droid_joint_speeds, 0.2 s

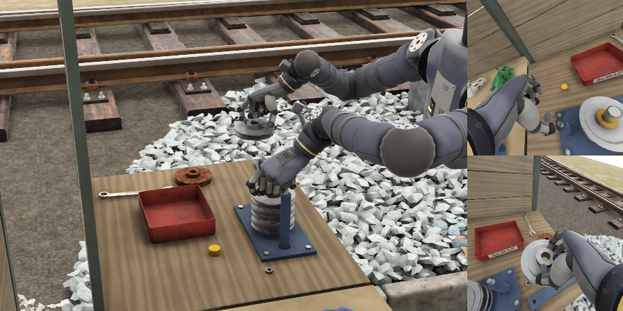R joints 38 47 -32 126 32 -93 88, 540 -223 202, 25 36 -90, 83 -56 0, 20, tips 17 24 108, 17 74 109, 6 45 63, -10 43 56, -22 41 51. L joints 96 40 -105 119 48 -76 114, 537 109 174, 10 -22 -97, -93 -36 -1, 29, tips 16 -16 107, 16 -78 107, 6 -43 74, -10 -40 64, -22 -39 59. Torso joints 717. Base. Camera 715 1505 929, -6 -90 -42, -100 7 -1

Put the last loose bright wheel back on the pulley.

[-0.07, 0.01, -0.03, -0.01, -0.06, 0.07, 0.02, 0.94, 0.000, 0.000, 0.000, 0.000, 0.000, 0.000, 0.000, 0.000, 0.000, 0.000, 0.000, 0.000, 0.000, 0.000, 0.000, -0.29, 0.38, -0.42, -0.23, -0.42, 1.07, -1.30, 0.69, 0.000, 0.000, 0.000, 0.000, 0.000, 0.000, 0.000, 0.000, 0.000, 0.000, 0.000, 0.007, 0.000, 0.000, 0.000, 0.034, 0.000, 0.000, 0.00]
